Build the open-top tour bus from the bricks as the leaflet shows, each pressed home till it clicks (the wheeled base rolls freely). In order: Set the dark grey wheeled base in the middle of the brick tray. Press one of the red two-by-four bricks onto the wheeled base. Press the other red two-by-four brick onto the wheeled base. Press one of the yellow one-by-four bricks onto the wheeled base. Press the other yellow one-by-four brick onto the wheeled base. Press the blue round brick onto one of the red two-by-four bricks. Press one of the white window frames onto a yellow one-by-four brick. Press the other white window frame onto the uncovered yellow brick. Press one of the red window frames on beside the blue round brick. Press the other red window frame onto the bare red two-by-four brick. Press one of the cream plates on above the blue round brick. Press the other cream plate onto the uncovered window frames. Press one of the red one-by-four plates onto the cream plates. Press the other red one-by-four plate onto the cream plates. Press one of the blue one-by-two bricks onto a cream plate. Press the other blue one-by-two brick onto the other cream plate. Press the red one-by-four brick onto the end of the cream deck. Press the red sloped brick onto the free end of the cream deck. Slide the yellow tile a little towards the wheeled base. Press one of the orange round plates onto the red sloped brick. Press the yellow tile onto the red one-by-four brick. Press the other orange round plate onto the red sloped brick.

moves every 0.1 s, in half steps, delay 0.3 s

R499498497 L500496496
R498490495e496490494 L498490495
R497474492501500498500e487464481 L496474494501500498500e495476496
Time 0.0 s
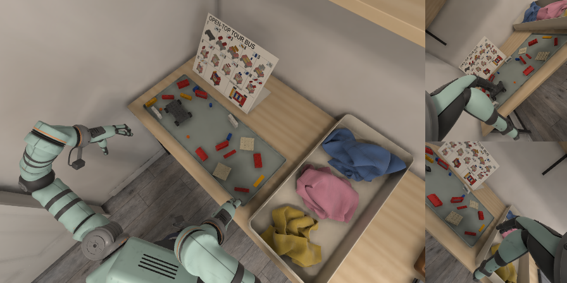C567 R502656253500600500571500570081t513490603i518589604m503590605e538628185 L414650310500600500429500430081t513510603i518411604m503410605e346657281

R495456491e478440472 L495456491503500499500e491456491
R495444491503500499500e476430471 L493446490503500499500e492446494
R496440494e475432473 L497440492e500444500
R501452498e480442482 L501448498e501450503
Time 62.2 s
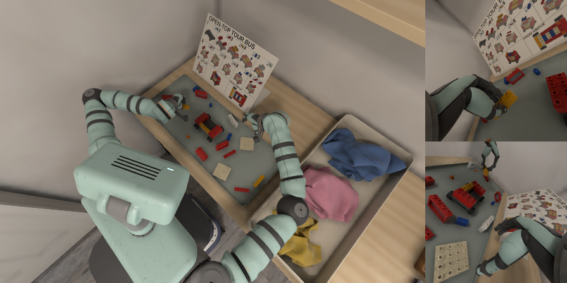C567 R534697346500600499448500585074t512496604i520582605m506582605e553657255 L458695375504598520480520404011t513473604i520450605m506450605e377658359

L574498464501538498500
L573500466500538500500
L568506467500538500500
L559510472501536498500
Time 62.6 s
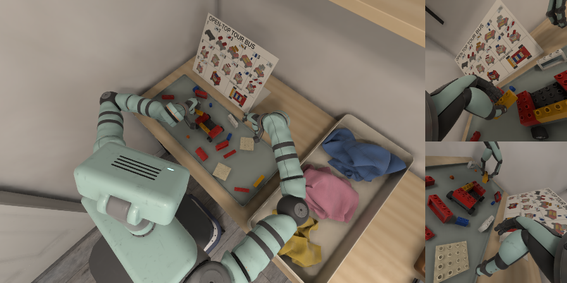C567 R534697346500600499448500585074t512496604i520582605m506582605e553657255 L473695368508598518458520412011t513473604i520450605m506450605e388667362

L540516481499528497500
L521520488498520499500
L508512493
L499502497501504498500
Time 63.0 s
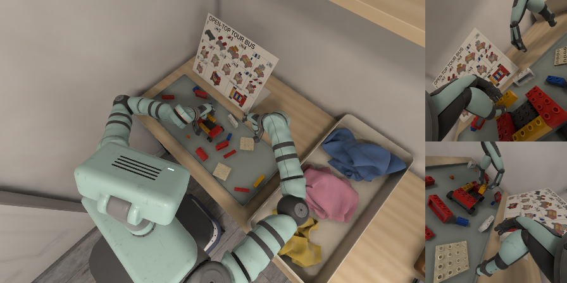C567 R534697346500600499448500585074t512496604i520582605m506582605e553657255 L489697361513598515432520429011t513473604i520450605m506450605e398675363

L499498497
hold
L499496497499498502500
L501496498498498510500
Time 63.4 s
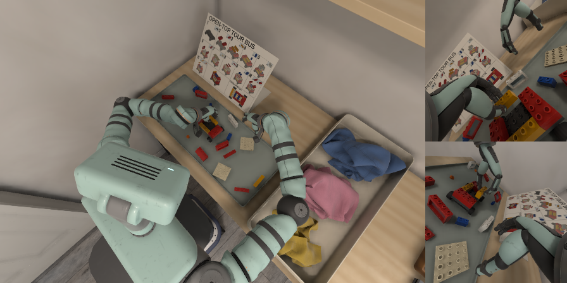C567 R534697346500600499448500585074t512496604i520582605m506582605e553657255 L491700360515598514427520434011t513473604i520450605m506450605e398677362

L502496501495498520500
L504496500495498524500
L504496500494498522500
L501502498496500514500t501482493i498507498m499508497
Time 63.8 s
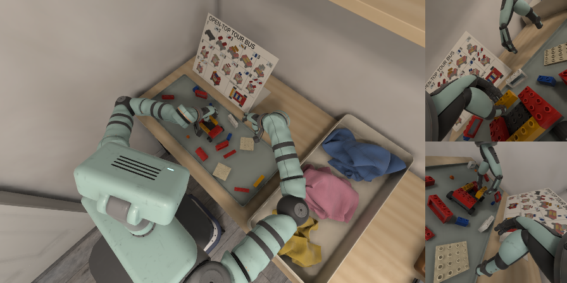C567 R534697346500600499448500585074t512496604i520582605m506582605e553657255 L491700360512598513427517433011t513473604i520450605m506450605e399676362

L499508497
L499508497
L499504497
L502502496
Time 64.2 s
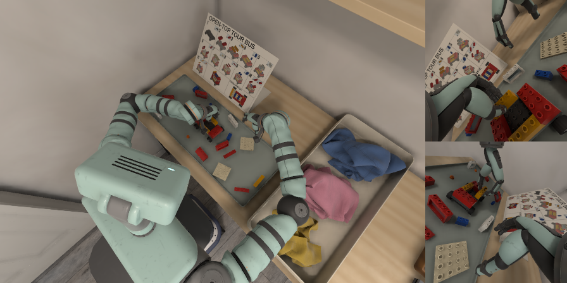C567 R534697346500600499448500585074t512496604i520582605m506582605e553657255 L491701360496600509426504433011t513472604i520449605m506449605e406673364

L503502495t502484494i499509497m499510496
L503504495
L502504496
L498506499494500493500
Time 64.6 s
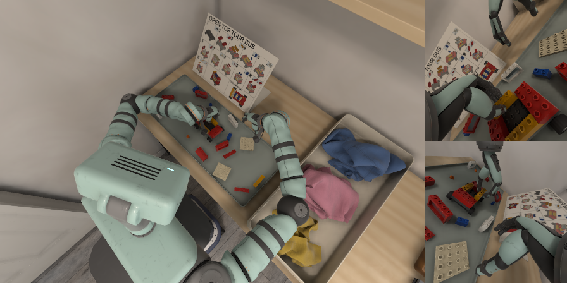C567 R534697346500600499448500585074t512496604i520582605m506582605e553657255 L491702360497600509426504432010t513472604i520449605m506449606e406674364

L495510502488500488500
L496512500491500491500
L496512498
L499506497
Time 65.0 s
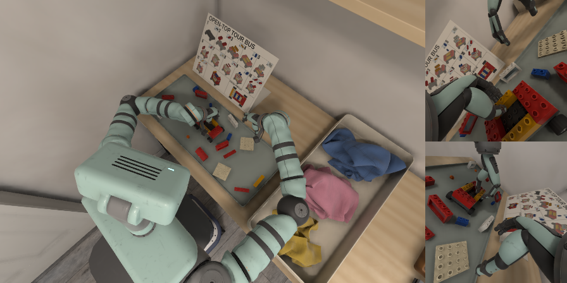C567 R534697346500600500448500585074t512496604i520582605m506582605e553657255 L491705360500600506426504432010t513472604i520449605m506449606e405676363

hold
hold
hold
L499506497
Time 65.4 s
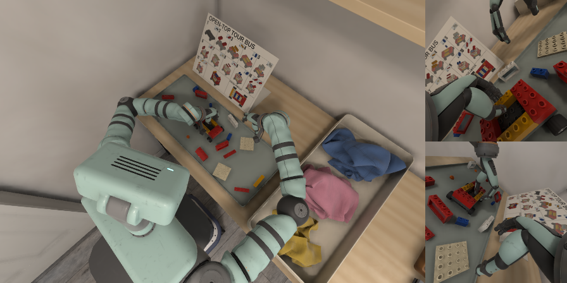C567 R534697346500600500448500585074t512496604i520582605m506582605e553657255 L491707360503600503427504432010t513472604i520449605m506449606e401677362

L499510497
L499514497
L499514497
L499514497
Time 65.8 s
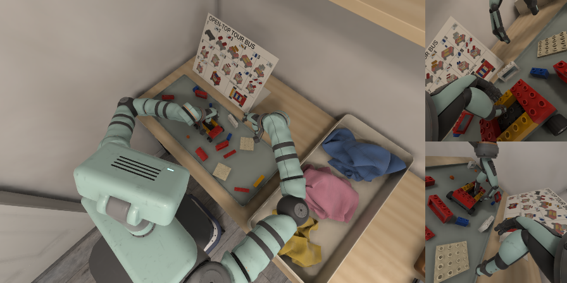C567 R534697346500600500448500585074t512496604i520582605m506582605e553657255 L491707360503600503427504432010t513472604i520449605m506449606e401678362

hold
hold
L498506499t501487496i499506498m499507497
L498502499t500496499i500502499m500502499
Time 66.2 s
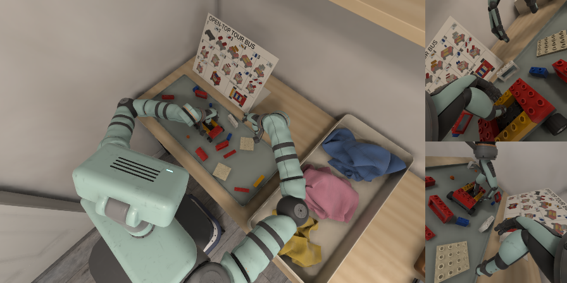C567 R534697346500600500448500585074t512496604i520582605m506582605e553657255 L491708360503600504427505432010t513472604i520450605m506450605e401678362

L499500497t500501500i500499500m500499500
L499498497t500501500i500499500m500499500
L499496497t500501500i500498500m500498500
L499492497t500502500i500497500m500498500
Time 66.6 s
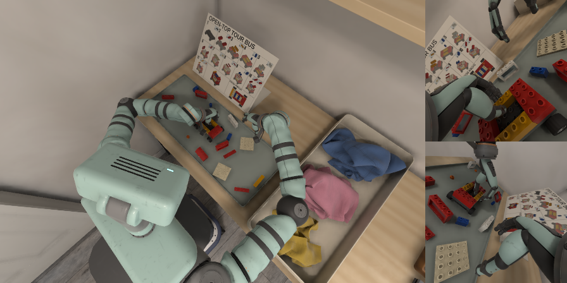C567 R534697346500600499448500585074t512496604i520582605m506582605e553657255 L491708360502600503427504432012t513473604i520449605m506449605e401678362

Lt500505500i500494500m500493500
L500492496t500506500
L500488496t500503500m499496500
L501482498
